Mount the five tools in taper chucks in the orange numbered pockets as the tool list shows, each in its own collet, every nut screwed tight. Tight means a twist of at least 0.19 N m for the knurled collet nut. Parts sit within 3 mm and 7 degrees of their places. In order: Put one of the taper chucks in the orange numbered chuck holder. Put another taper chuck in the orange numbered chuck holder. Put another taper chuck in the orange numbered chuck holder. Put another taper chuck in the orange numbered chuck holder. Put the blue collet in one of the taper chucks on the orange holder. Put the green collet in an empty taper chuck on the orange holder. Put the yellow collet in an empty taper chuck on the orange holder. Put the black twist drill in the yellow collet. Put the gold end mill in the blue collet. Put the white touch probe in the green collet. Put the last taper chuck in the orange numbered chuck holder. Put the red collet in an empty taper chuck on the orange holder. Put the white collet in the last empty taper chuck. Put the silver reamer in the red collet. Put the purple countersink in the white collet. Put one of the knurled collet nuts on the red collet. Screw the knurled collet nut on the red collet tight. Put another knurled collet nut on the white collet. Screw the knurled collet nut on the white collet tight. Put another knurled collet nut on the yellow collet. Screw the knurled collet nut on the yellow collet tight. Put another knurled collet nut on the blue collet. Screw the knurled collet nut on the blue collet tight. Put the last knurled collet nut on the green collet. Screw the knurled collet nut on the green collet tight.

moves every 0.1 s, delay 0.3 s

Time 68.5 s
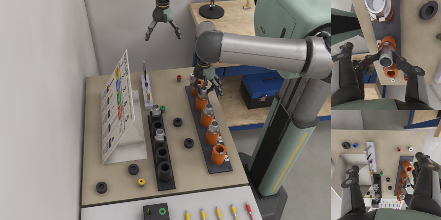C548 R499703552500600499597500524126t500425645i523574647m500574647r477574647e548613602 L546742499508600499401508510024t500523644i523421645m500481645r477422645e537635434

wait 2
Ri500502499r500502499
Ri500510496r500510496
Ri500517491r500517491
Ri500516491r500516491
Ri500516490r500516490
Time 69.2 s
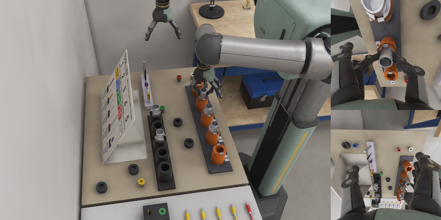C548 R499703552500600499597500524126t500425645i523575646m500574647r477575646e548613602 L546744499507600499401507510024t500522644i523421645m500481645r477422645e537636434

Ri500515489r500515489
Ri500510492
Ri500506495
hold
Rt500504500m500497500 L502500500t500487496m500519493
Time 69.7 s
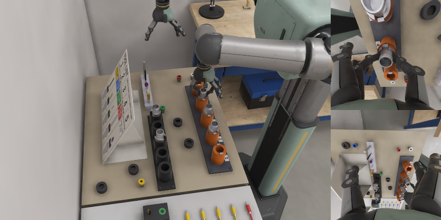C548 R499703552500600499597500524126t500424645i523598633m500574647r477598633e549613602 L546744499507600499401507510024t500522644i523421645m500481645r477422645e537636434

R502498499t500507500m500493500 Lt500499500m500501500
Rt500510500m500490500 Lt500501500m500499500
R501498499t500511500m500490500 Lt500501500
Rt500510500m500490500 Lt500501500
Rt500508500m500489500 Lt500501500i500498499m500499500r500498499
Rt500506499m500489499 L501500499t500505500i500496498m500495500r500495498
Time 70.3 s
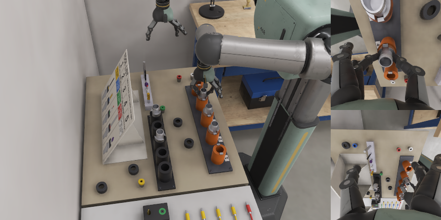C548 R499703552500600499597500524118t500431645i523603629m500567647r477602629e549613602 L546744499507600499401507510027t500524644i523421645m500479646r477422645e537636434

Rt500505499m500489499 Lt500510500i500487492m500490500r500486493
R502500496500499500500t500506500m500489500 L501493499t500511500i500483489r500485492
R502503489500498500500t500507500m500489500 L501482498t500510500i500484489m500494500r500487492
R502505479500497500500t500509500m500489500 L501474491t500503500i500489492r500488491
R501507470500495500500t500509500m500488500 L502472479500499500500t500499501i500493494r500491493
